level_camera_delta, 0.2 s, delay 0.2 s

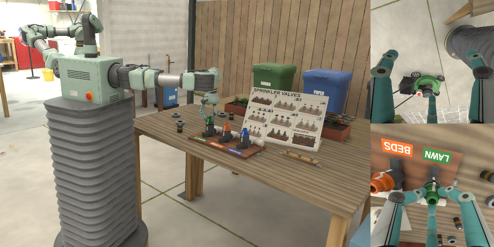R 148 526 1635, 0 100 0, -45 0 89, 26, tips 0 -21 146, 19 10 145, -18 9 146. L -657 331 2013, 0 100 0, 88 0 -47, 142, tips 0 82 147, 71 -41 147, -71 -41 147. Base. Camera 644, 1 32 95, 100 -2 0

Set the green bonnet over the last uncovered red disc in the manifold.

R500512500500500500485t500514494i484488491m514491493 L500500500 B500500500
